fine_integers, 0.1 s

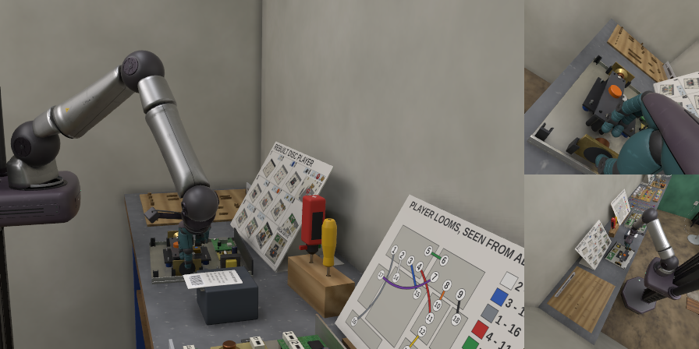R 407 -203 869, 0 20 -98, 6 98 20, 29, tips 15 25 124, 24 67 125, 7 70 126, -10 43 56, -22 41 51. Base. Camera 216 -1545 1368, 27 94 -21, 96 -27 1
40721,-20307,86853,-930,-31180,-3199,2875,1483,2453,12430,2447,6661,12541,658,6995,12595,-1007,4273,5615,-2177,4144,5127,0,0,0

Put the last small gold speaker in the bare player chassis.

41088,-19352,89891,-921,-31174,-3160,2908,1482,2434,12425,2447,6861,12541,713,7048,12579,-1007,4173,5815,-2113,4059,5192,-1,-2,-1
